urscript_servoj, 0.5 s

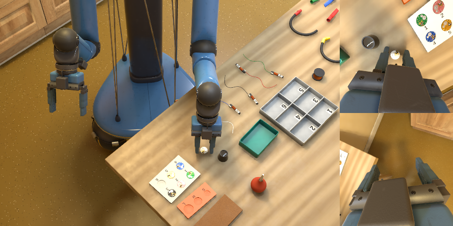R joints 9 10 139 0 -110 11, 511 -284 938, 63 -10 -77, -30 -95 -12, 94. L joints -7 26 96 0 -102 0, 634 148 825, 34 -4 -94, -12 -99 0, 37. Torso joints 540. Camera 1318 -63 2156, -53 7 -85, 11 99 2
servoj([0.1566, 0.1790, 2.4328, 0.0012, -1.9154, 0.1907]) # right
rq_move(0) # right
servoj([-0.1225, 0.4603, 1.6762, -0.0035, -1.7879, -0.0030]) # left
rq_move(156) # left
set_torso([0.540])

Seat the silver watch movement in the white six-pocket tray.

servoj([-0.1211, 0.4522, 1.6647, -0.0028, -1.7677, -0.0040]) # left
rq_move(196) # left
